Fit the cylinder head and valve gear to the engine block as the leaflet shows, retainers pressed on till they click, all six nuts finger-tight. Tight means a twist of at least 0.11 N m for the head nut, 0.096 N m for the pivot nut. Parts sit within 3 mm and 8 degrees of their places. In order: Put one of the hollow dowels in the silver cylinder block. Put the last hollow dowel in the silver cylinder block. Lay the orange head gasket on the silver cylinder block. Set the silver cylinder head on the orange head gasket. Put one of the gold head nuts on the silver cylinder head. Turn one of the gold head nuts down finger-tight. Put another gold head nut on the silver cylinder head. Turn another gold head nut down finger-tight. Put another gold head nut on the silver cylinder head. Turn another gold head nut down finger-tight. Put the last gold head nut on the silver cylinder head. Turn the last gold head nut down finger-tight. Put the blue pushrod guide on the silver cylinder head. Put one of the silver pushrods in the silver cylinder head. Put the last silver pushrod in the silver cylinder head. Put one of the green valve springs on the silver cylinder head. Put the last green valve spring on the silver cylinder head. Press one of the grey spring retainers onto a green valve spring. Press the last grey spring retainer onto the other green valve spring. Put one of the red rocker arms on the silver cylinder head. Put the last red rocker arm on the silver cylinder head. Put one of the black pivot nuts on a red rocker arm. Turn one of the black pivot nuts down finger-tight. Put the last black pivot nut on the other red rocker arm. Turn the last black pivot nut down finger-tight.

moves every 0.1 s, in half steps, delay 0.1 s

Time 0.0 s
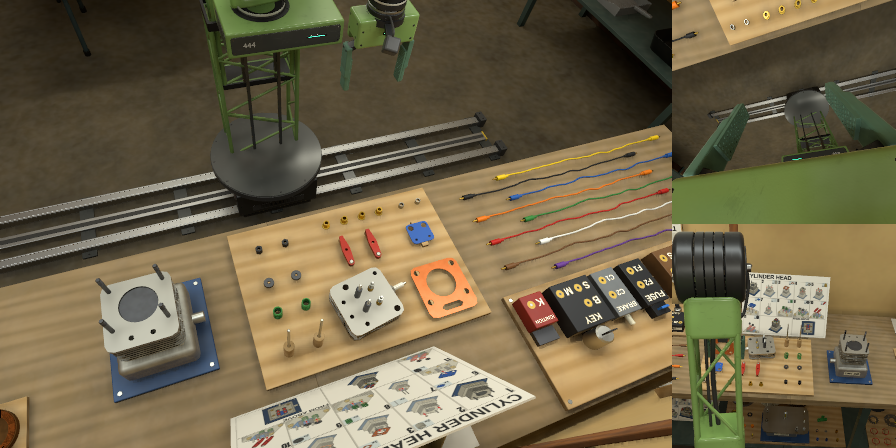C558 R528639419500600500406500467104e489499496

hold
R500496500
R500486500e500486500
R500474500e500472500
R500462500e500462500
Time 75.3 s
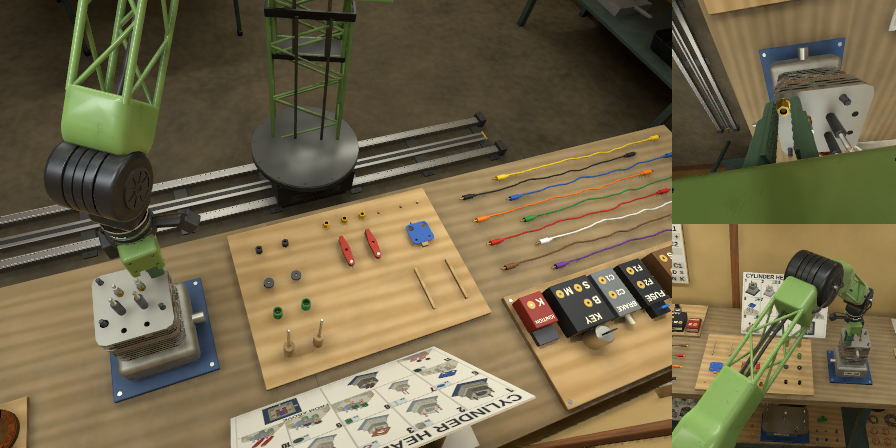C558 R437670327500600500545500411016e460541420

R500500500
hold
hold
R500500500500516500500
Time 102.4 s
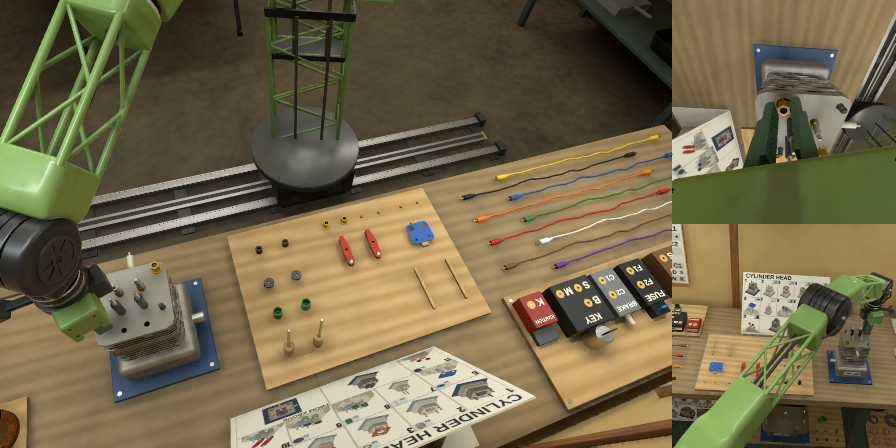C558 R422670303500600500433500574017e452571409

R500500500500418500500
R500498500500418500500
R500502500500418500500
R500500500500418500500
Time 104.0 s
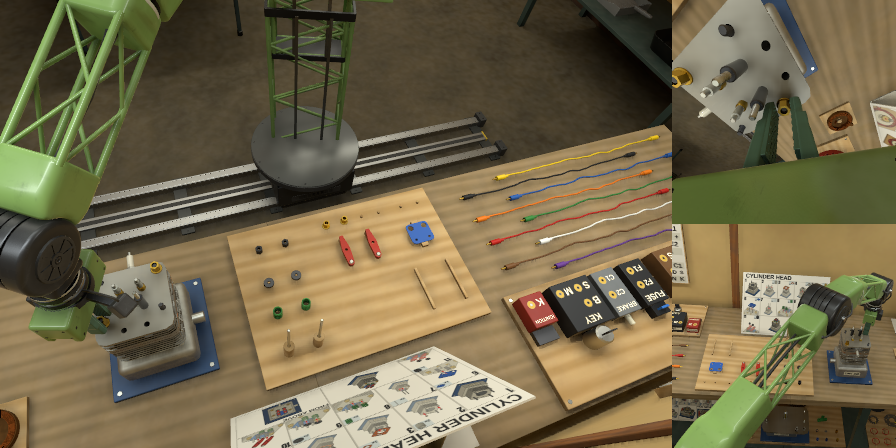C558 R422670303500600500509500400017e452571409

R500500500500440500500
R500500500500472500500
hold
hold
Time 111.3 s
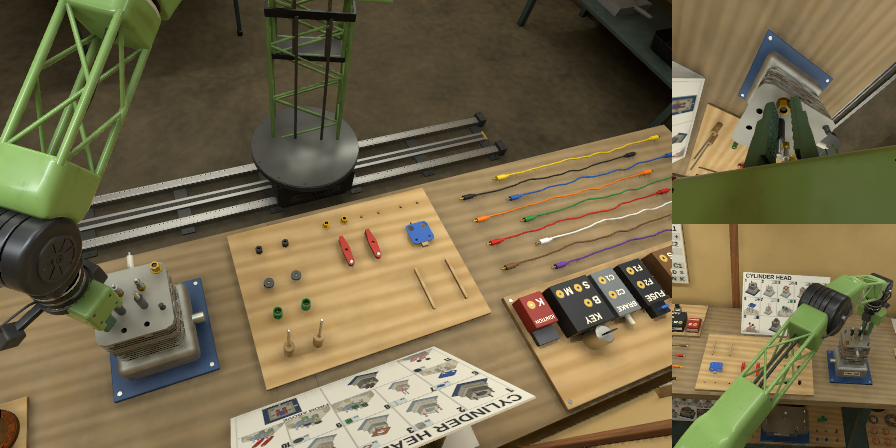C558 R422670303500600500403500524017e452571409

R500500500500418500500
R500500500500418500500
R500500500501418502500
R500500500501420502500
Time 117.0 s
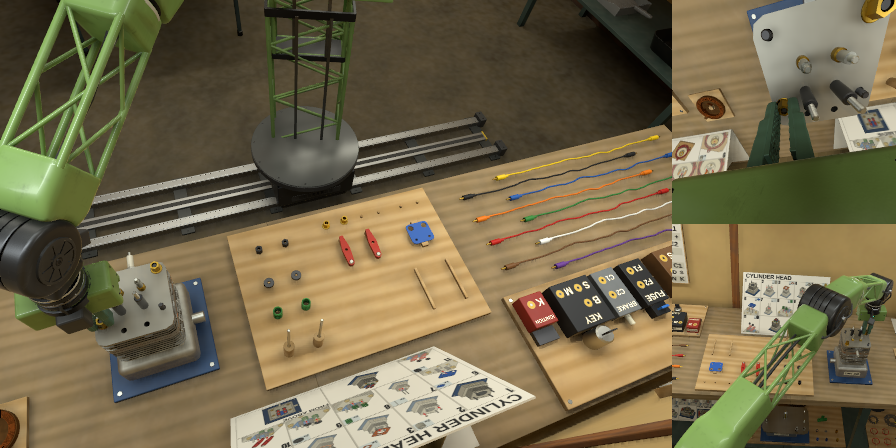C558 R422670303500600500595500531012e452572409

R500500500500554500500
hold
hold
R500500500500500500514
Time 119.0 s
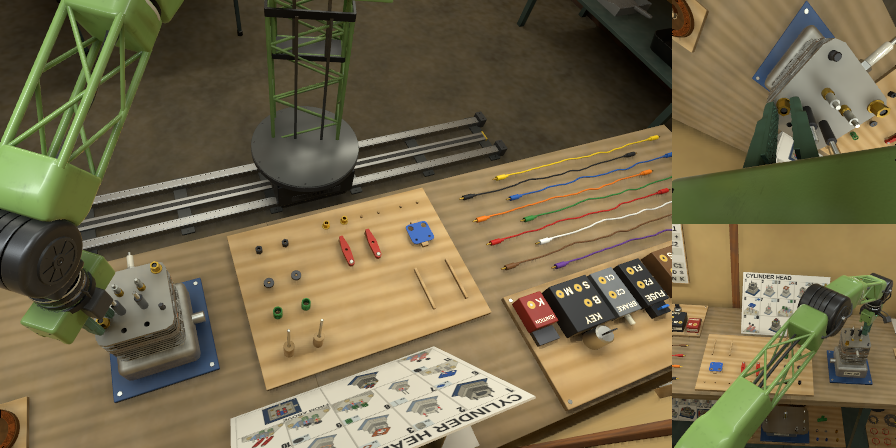C558 R422670303500600500519500598017e452571409

R500500500500420500500
R500500500500418500500
R500500500500418500500
R500500500500418500500
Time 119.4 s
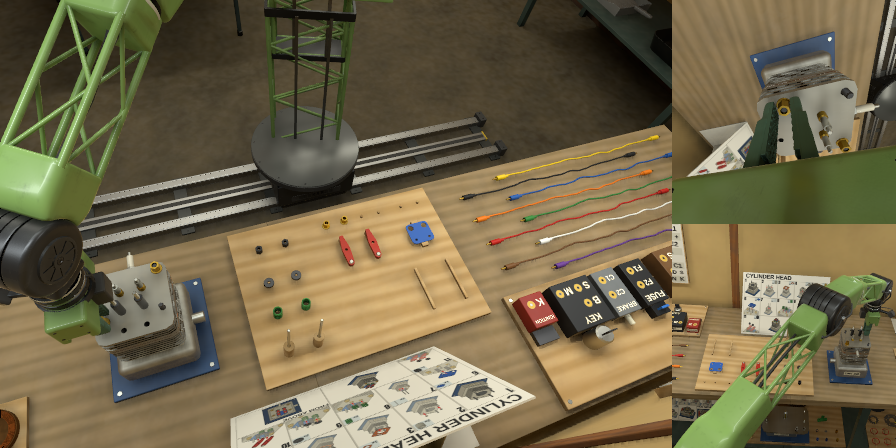C558 R422670303500600500458500591017e452571409

R500500500500418500500
R500500500500420500500
R500500500500420500500
R500500500500418500500
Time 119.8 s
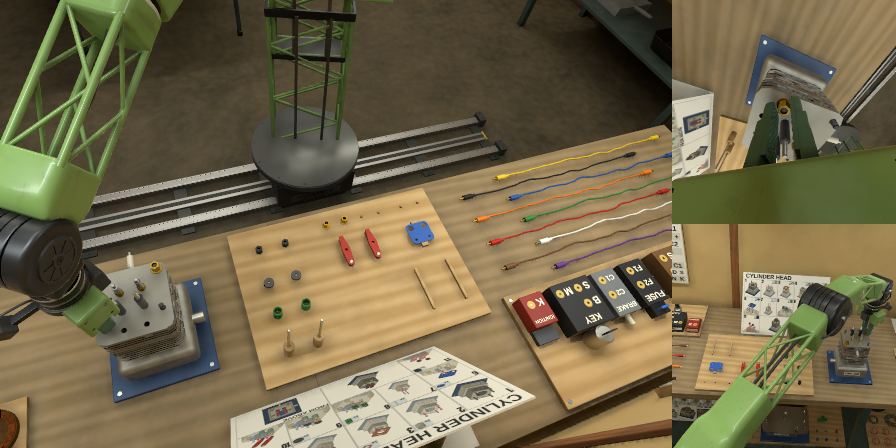C558 R422670303500600500410500543017e452571409

R500500500500418500500
R500500500500418500500
R500500500500418500500
R500500500500420500500
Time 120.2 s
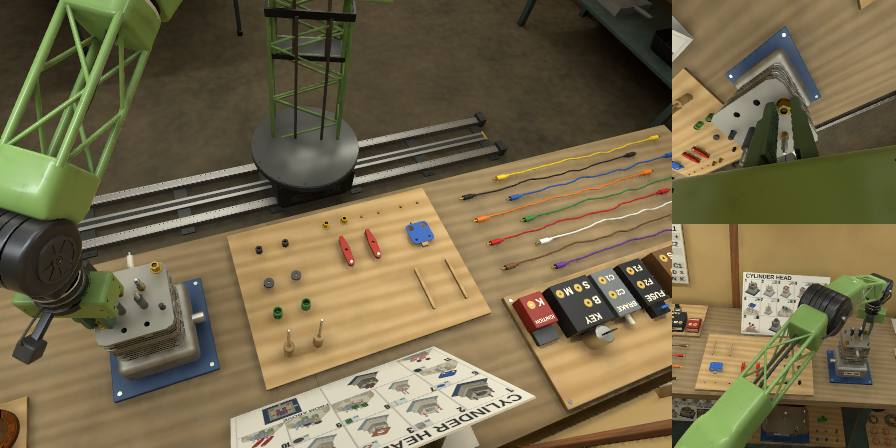C558 R422670303500600500401500490017e452571409

R501500502500420500500
R500500500501418502500
R500500500501420502500
R500500500500446500500
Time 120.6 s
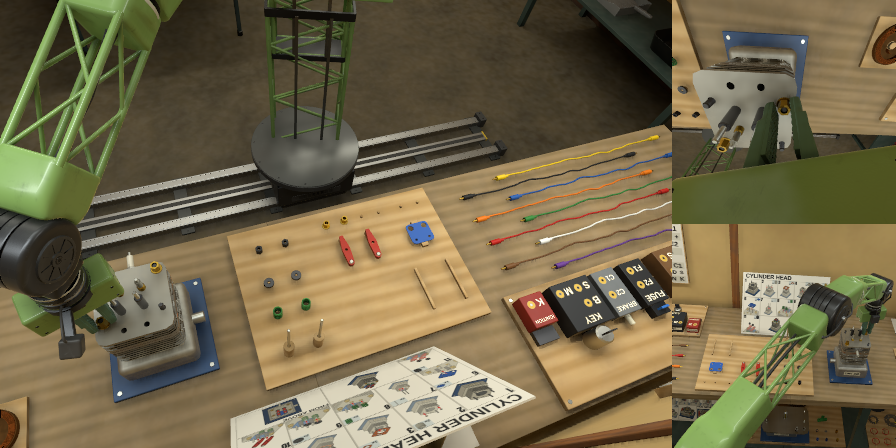C558 R422670303500600500425500434017e452571409

hold
hold
R502502499500500500500
hold
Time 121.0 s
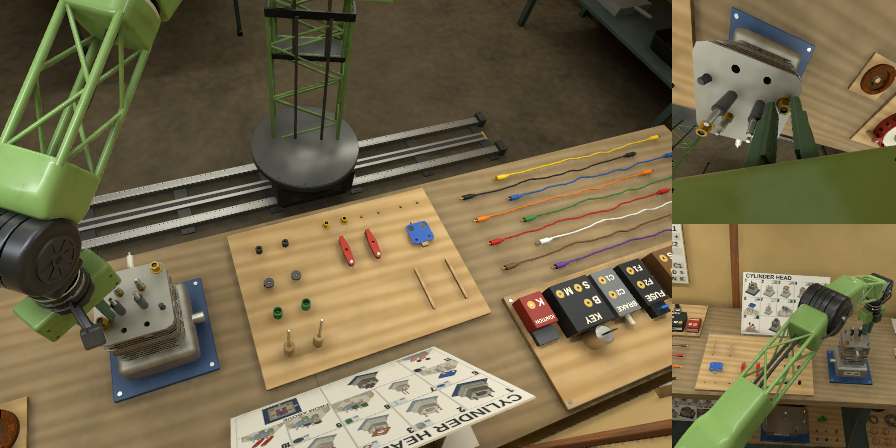C558 R422670303500600500443500418017e452571409

R500500500500500500483
hold
hold
hold
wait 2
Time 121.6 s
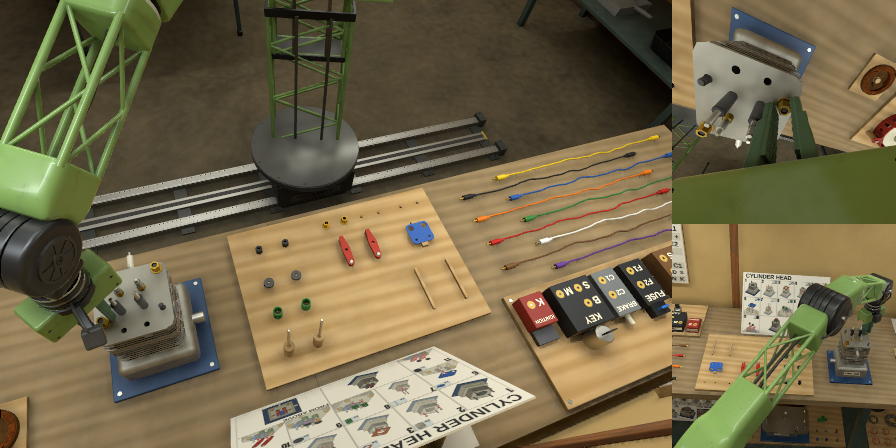C558 R422670303500600500443500418017e452571409

hold
hold
R500500500500502500500
R500500500500528500500
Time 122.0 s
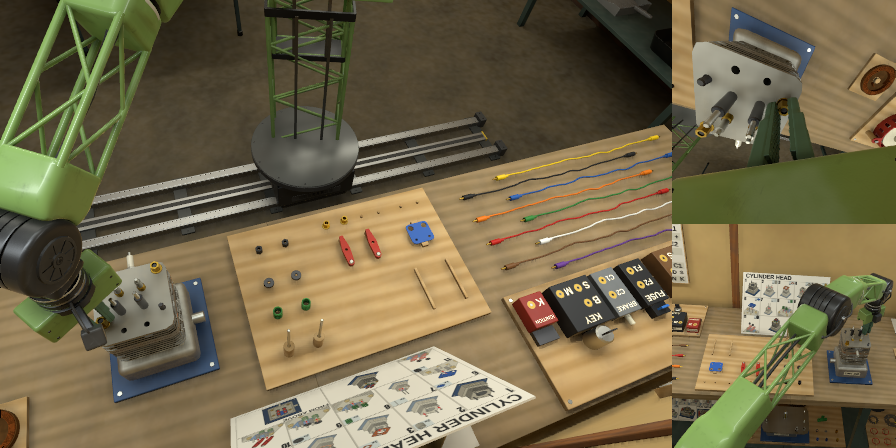C558 R422670303500600500443500418012e452571409

R500500500500560500500
R500500500500578500500
R500500500500582500500
R500500500500582500500
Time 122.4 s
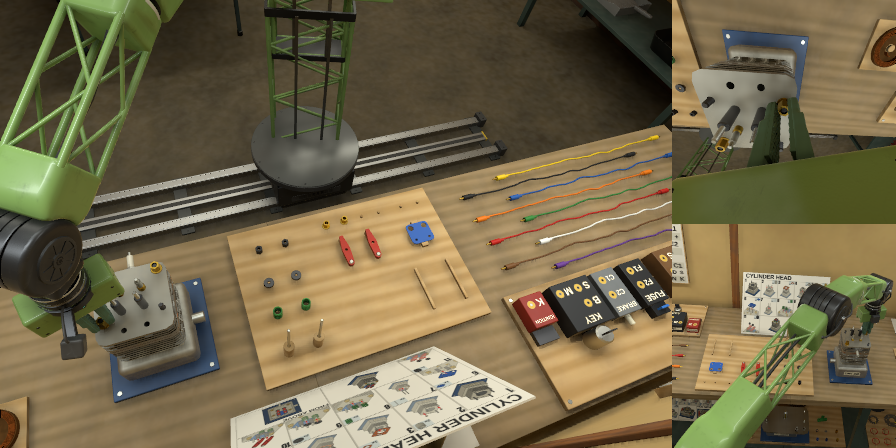C558 R422670303500600500417500445012e452571409

R500500500500580500500
R500500500500580500500
R500500500500582500500
R500500500500582500500
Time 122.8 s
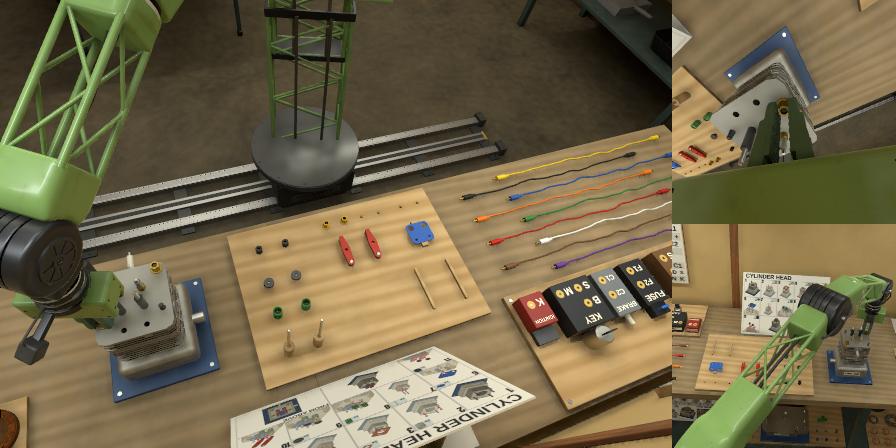C558 R422670303500600500401500511012e452571409

R500500500500582500500
R500500500500582500500
R500500500500582500500
R500500500500580500500
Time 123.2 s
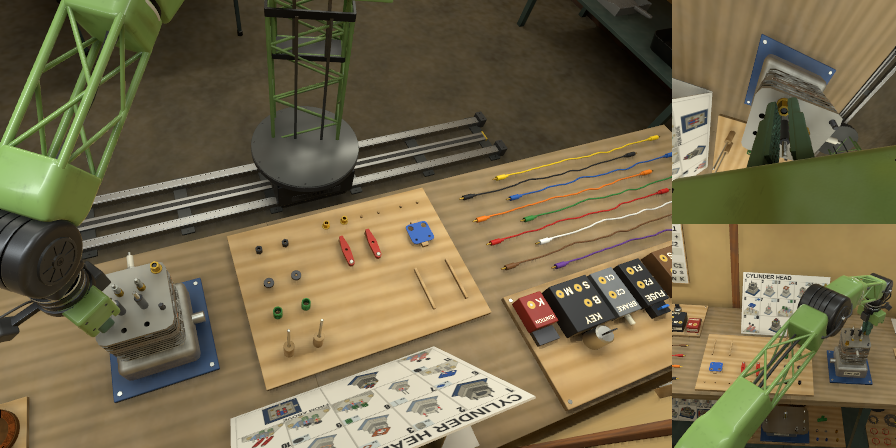C558 R422670303500600500421500561012e452571409

R500500500500580500500
R500500500500582500500
R500500500500582500500
R500500500500582500500
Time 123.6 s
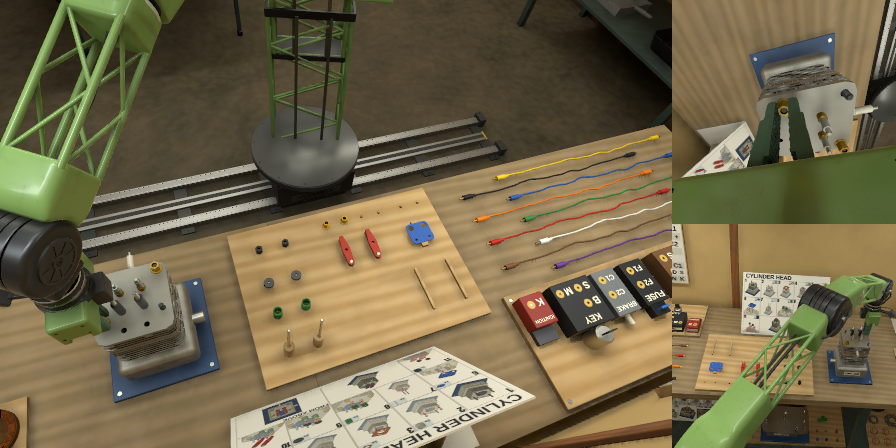C558 R422670303500600500471500596012e452572409

R500500500500582500500
R500500500500582500500
R500500500500572500500
R500500500500542500500
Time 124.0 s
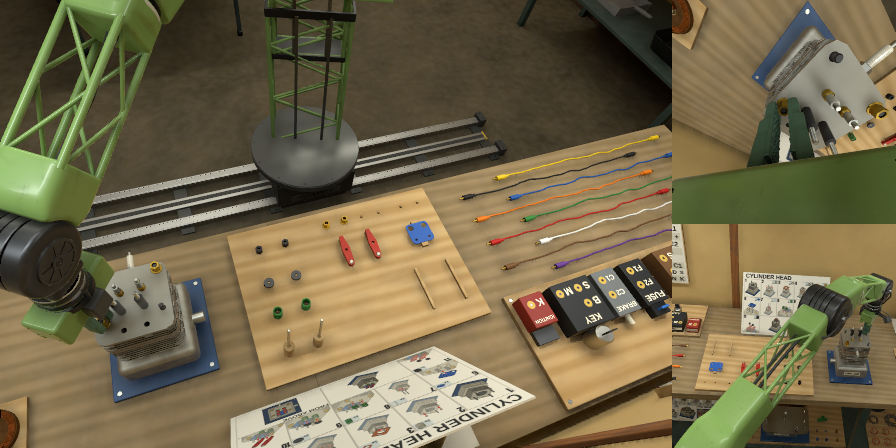C558 R422670303500600500531500595013e452572409

hold
hold
R500500500500500500514
R500500500500500500505
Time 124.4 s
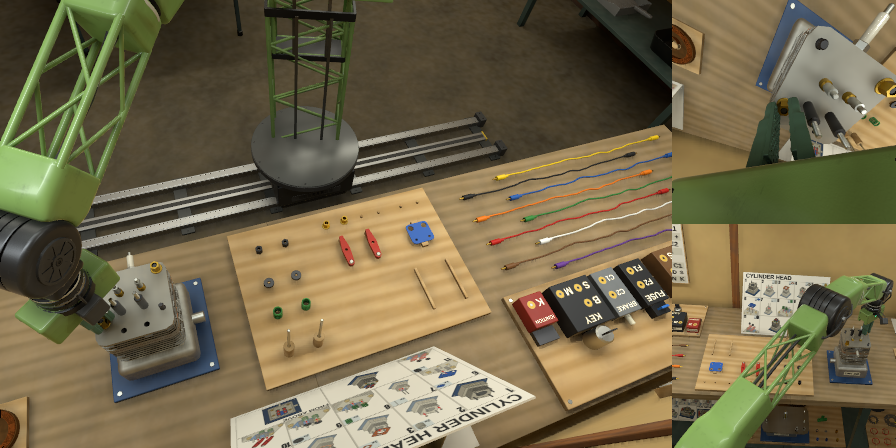C558 R422670303500600500548500588013e452572409

hold
hold
hold
hold
R500486500
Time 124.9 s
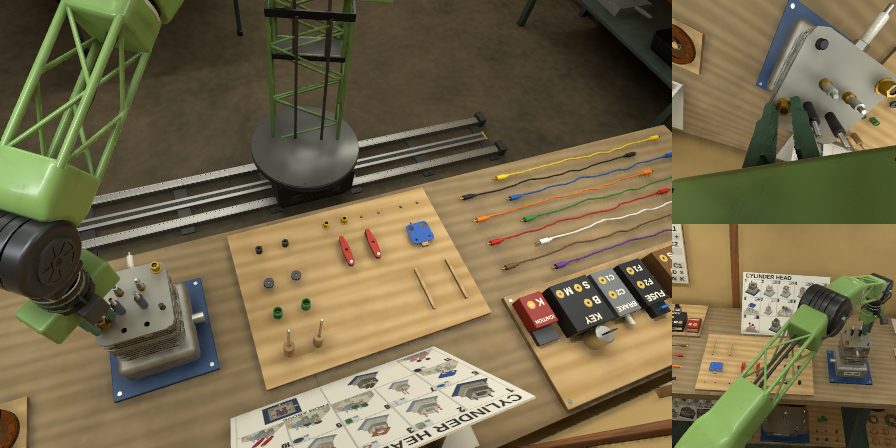C558 R422670303500600500548500588018e452572409

R500468500
R500438500
R501418502
R509418508500496500500
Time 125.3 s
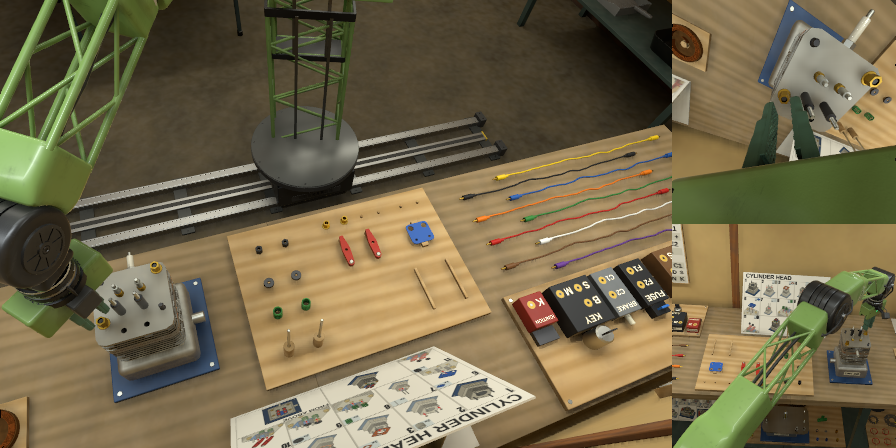C558 R422661303500600500548500588018e452568410

R520434516500488500506
R540460531500472500500
R561480549500458500500
R575496559500448500500
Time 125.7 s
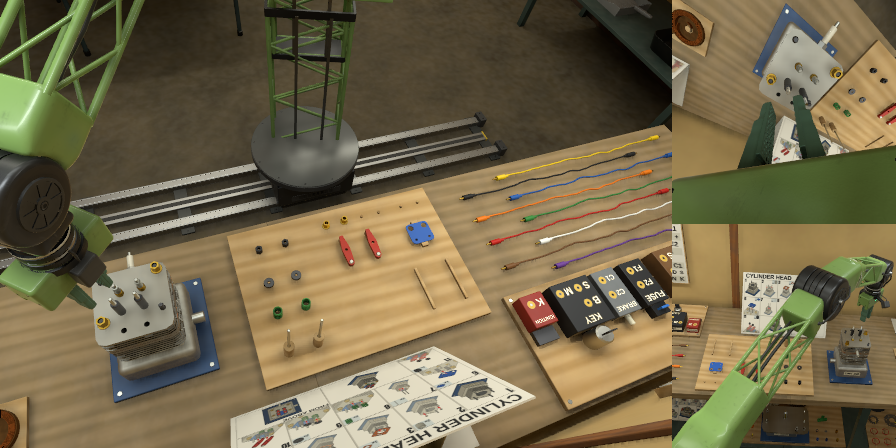C558 R428649308500600500534500594024e456554414

R582508563500444500500
R580524564502444499500
R578534564502446499500
R575544561502448499500
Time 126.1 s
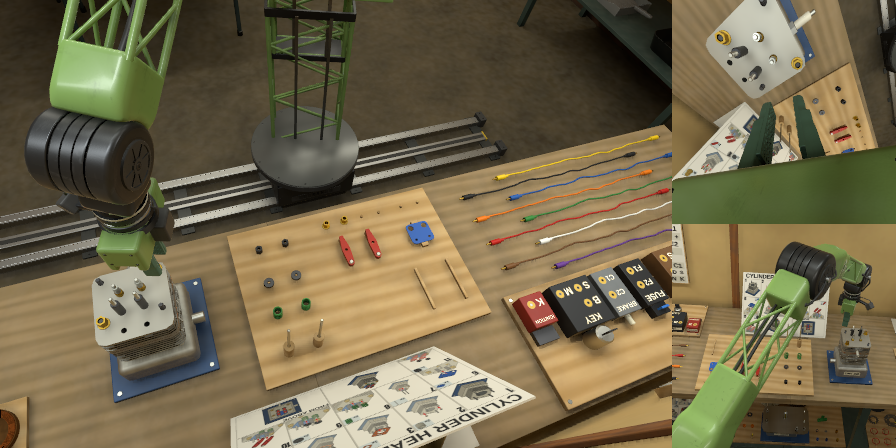C558 R446652322500600500493500600024e466536422

R575546559500448500500
R574550557500448500500
R572550558502450499500
R573550560502450499500
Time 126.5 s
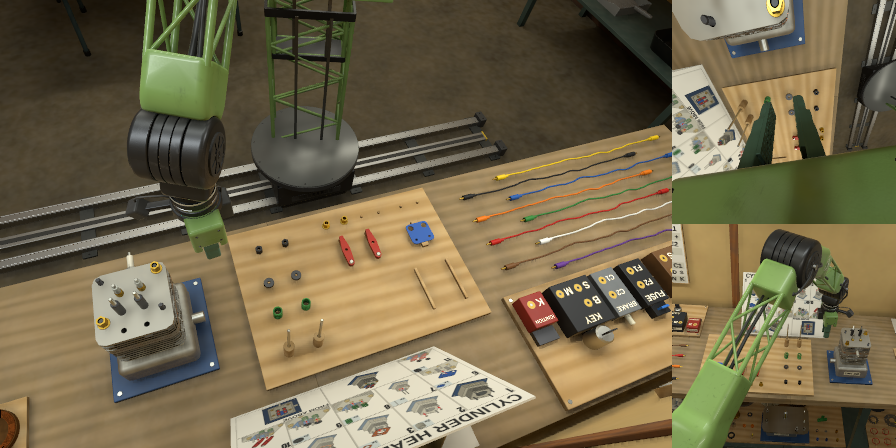C558 R462663335500600500455500589024e475528425

R575550559500450500500
R574548557500448500500
R572548558502448499500
R573550560502450499500
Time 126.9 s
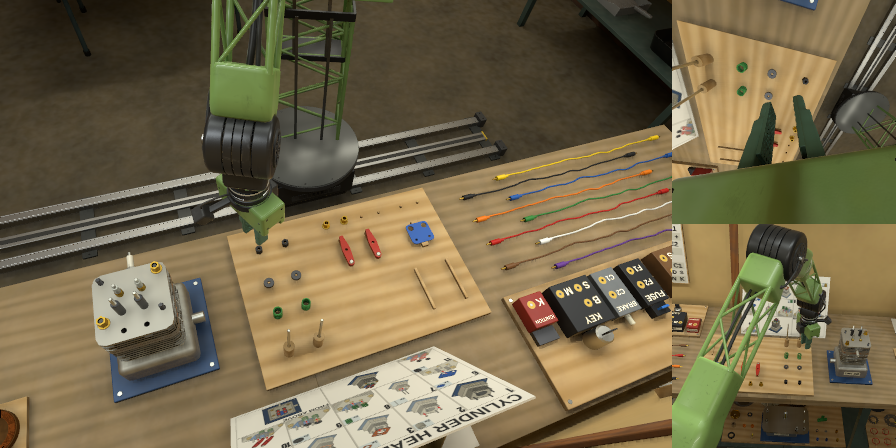C558 R478674348500600500424500565024e484525426

R575550559500450500500
R574550557500450500500
R574550557502450499500
R574550557502448499500
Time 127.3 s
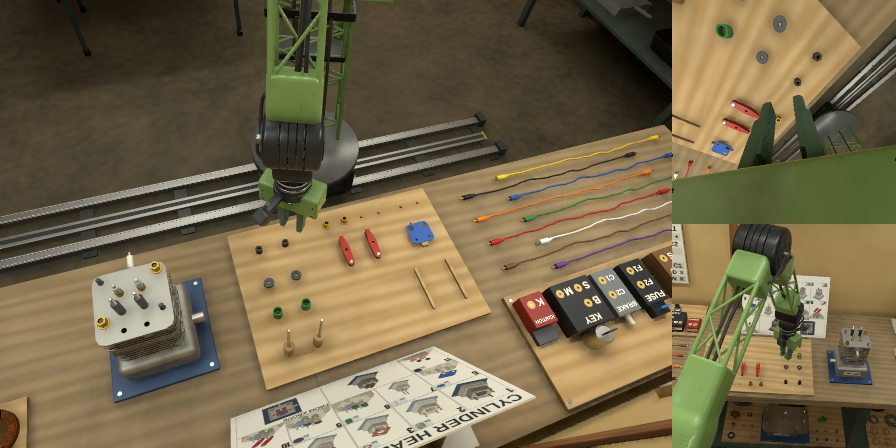C558 R495685361500600500405500532024e494525425

R575550559500448500500
R573552560500450500500
R570554557500452500500
R564556552502456499500
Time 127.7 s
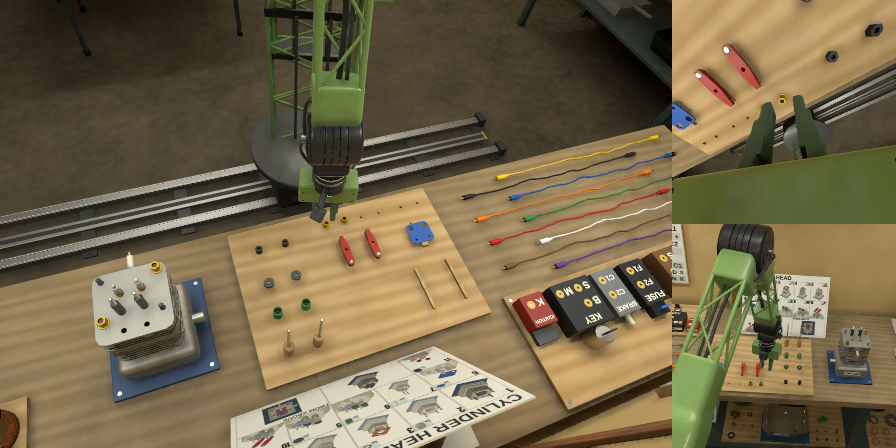C558 R512698375500600500401499489024e509529423

R557556544502460499500
R540546531499472498500
R523532520499484498500
R509514509
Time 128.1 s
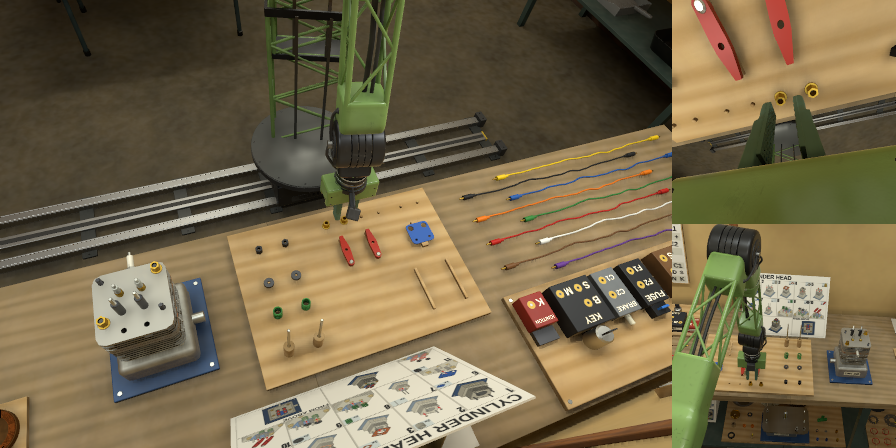C558 R521707383500600500405500468024e516534420

R503504501500498500500
hold
hold
R500512500
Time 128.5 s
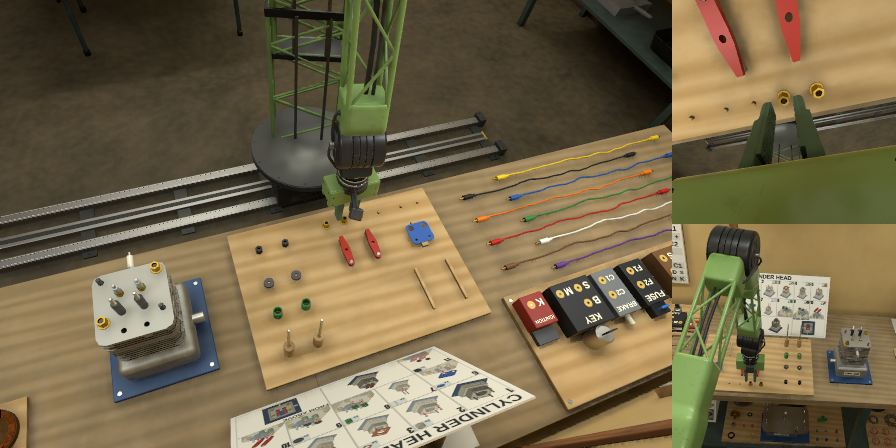C558 R522708383500600500406500466024e517536420

R500522500500502500500
R500528500
R500526500
R500516500
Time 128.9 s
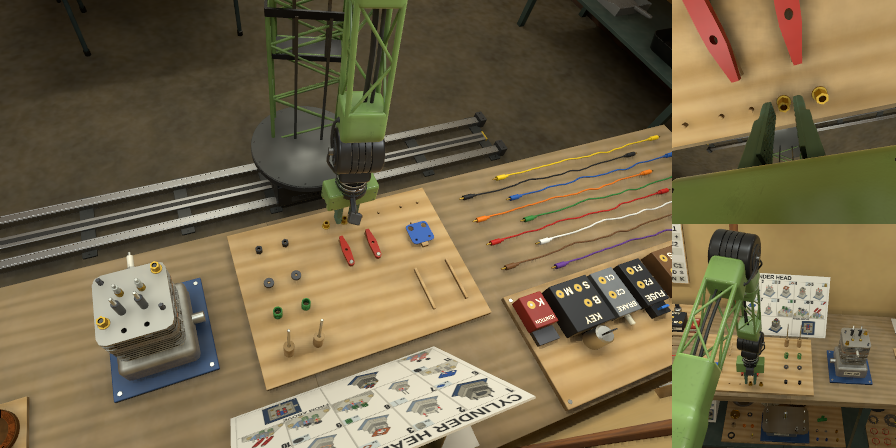C558 R522713383500600500406500467024e517539418

hold
hold
R500500500500500500476
hold
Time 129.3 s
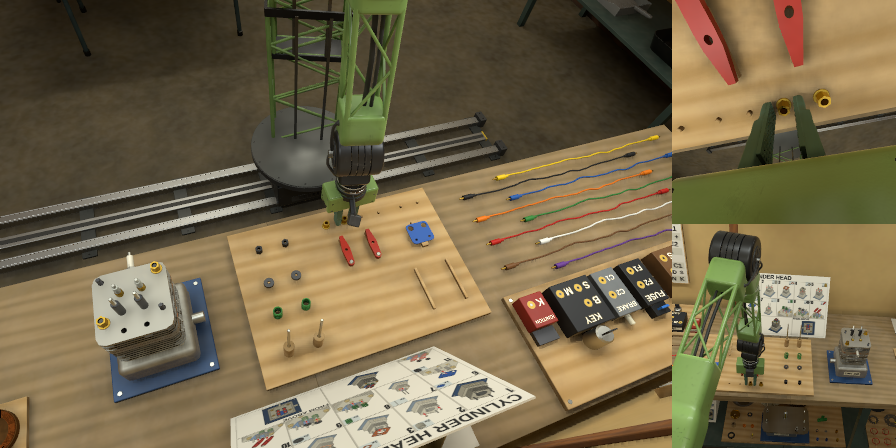C558 R522714383500600500406500467024e517541417

hold
hold
hold
hold
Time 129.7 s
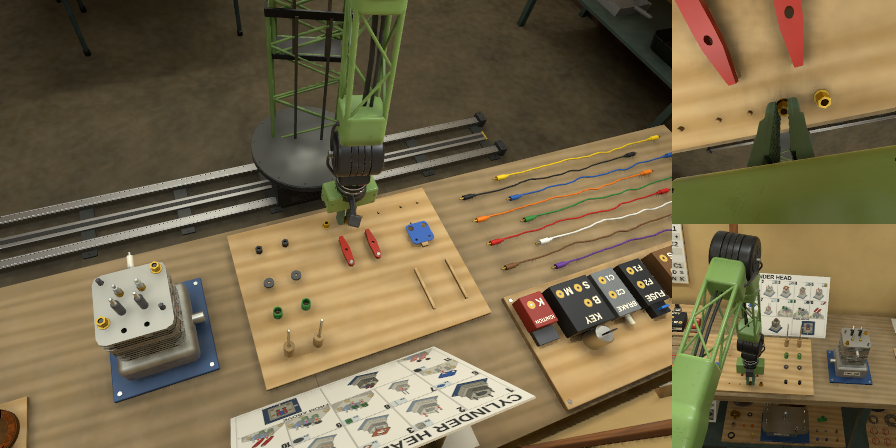C558 R522714383500600500406500467012e517541417

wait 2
R500484500
R497470497500498500500
R487458487500488500500
R475456475500478500500
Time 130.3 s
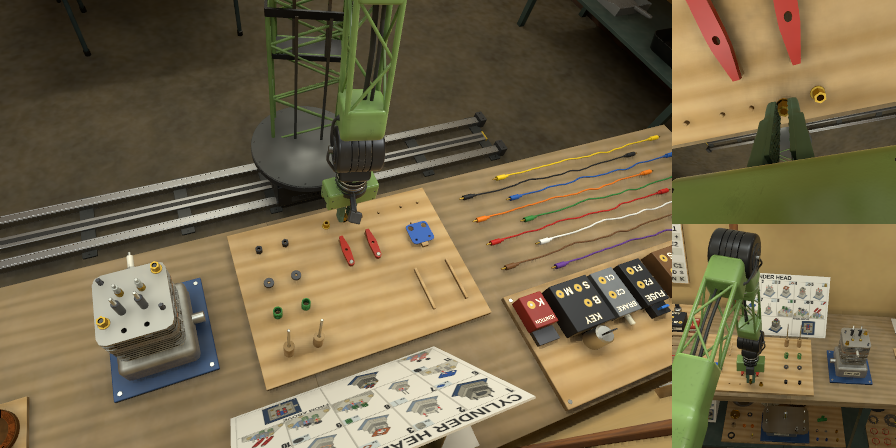C558 R521710383500600500406500465012e517538418

R454456458500462500500
R437454445500446500500
R428452436500440500500
R427452434500438500500
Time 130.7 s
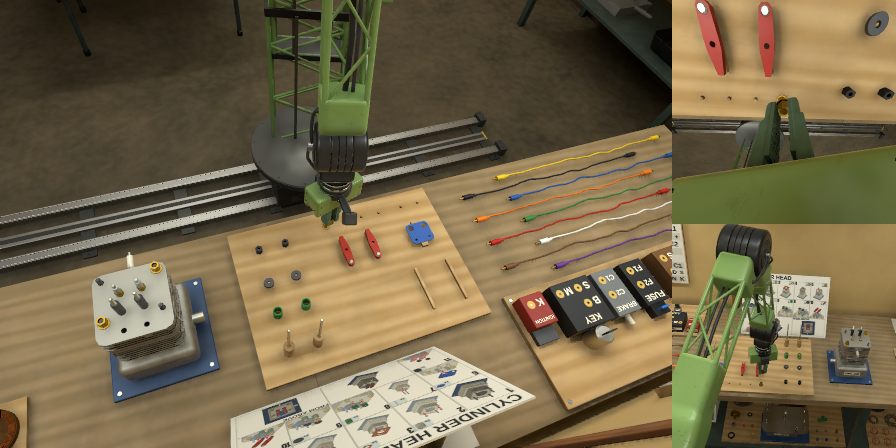C558 R510700373500600500423500437012e509532421

R429452433501438502500
R427452434499438503500
R427452434498438501500
R428452436500438500500
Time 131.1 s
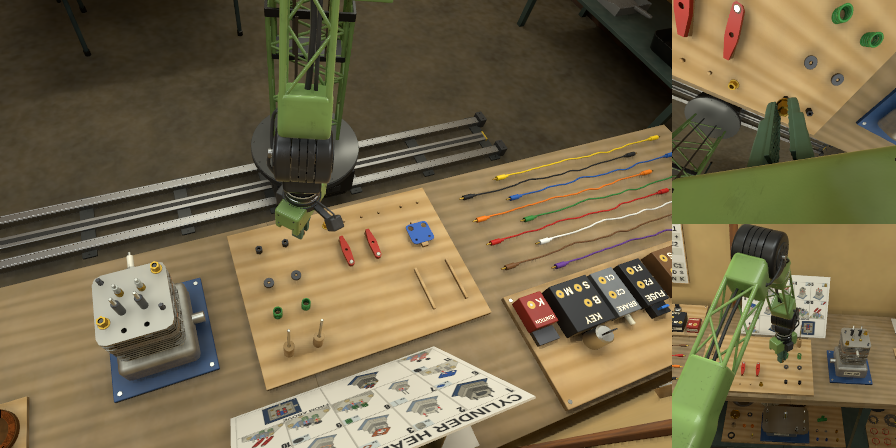C558 R493688356500600500466500406012e494530422

R429452433500436500500
R429452433500436500500
R427452434498438501500
R427454434498438501500
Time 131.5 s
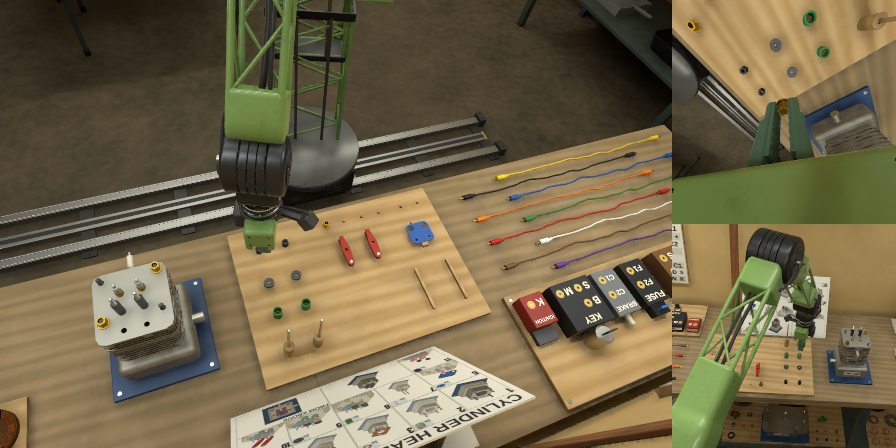C558 R479679343500600501507501400012e486530422

R427454434500438500500
R430454435500438500500
R430454435498438501500
R429450433498438501500
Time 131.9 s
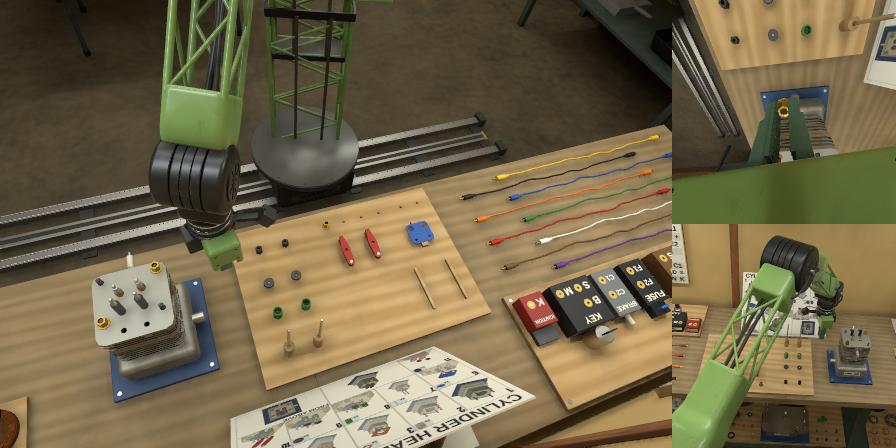C558 R463668329500600501552500414012e477535420

R427452434500438500500
R430458437500440500500
R442466448498450501500
R457478460498462501500
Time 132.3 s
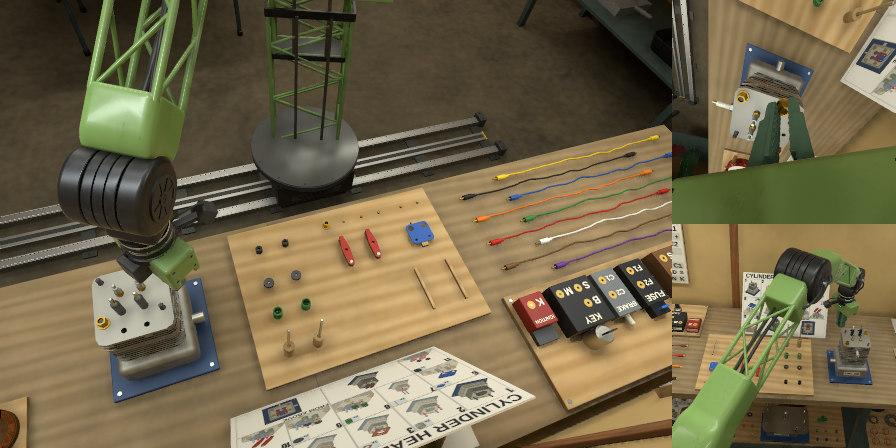C558 R448658315500600501584500446012e468543417

R475508477500476500500
R488538489500490500500
R497544497
R500534500
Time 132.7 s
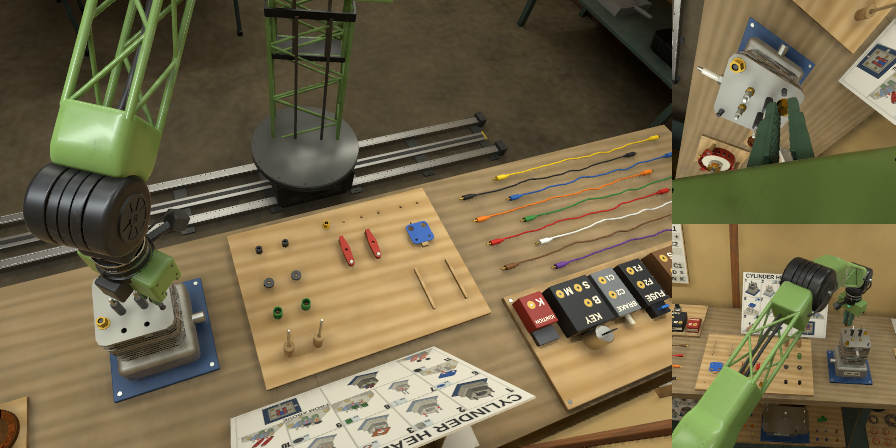C558 R443661310500600500591500459012e465550414

R501520502
R500508500
R500500500
hold
